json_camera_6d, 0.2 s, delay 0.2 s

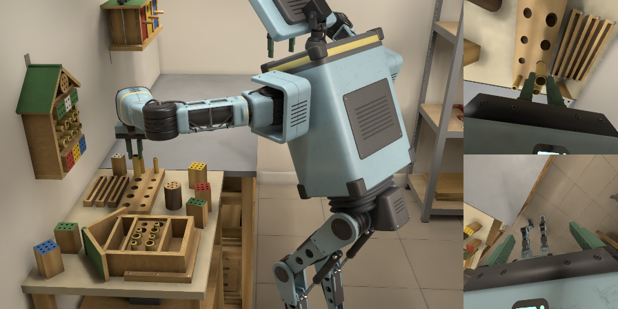R 194 -404 1890, 1 89 45, 73 -31 61, 110. L -338 3 1689, 1 90 44, -100 -2 6, 23. Base. Camera 1665, -1 -89 -45
{"right": {"position": [0.194, -0.404, 1.890], "rotation": [-0.684, -0.321, 0.655, 0.730, -0.314, 0.607], "gripper": 0.110}, "left": {"position": [-0.338, 0.003, 1.689], "rotation": [-0.066, 0.444, -0.894, -0.998, -0.024, 0.062], "gripper": 0.023}, "base": [0.000, 0.000, 0.000]}

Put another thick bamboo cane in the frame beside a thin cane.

{"right": {"position": [0.195, -0.404, 1.890], "rotation": [-0.684, -0.321, 0.655, 0.730, -0.314, 0.607], "gripper": 0.110}, "left": {"position": [-0.326, -0.026, 1.601], "rotation": [-0.066, 0.442, -0.895, -0.998, -0.022, 0.063], "gripper": 0.001}, "base": [0.000, 0.000, 0.000]}
